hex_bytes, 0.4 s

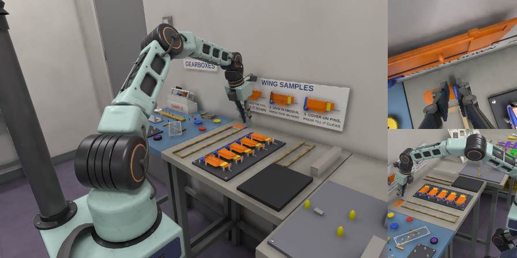R 206 390 1022, 26 95 20, 62 0 -79, 15. Base. Camera 423, -3 38 92, 100 7 0

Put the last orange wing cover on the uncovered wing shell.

7F7803859800800800E42800800800
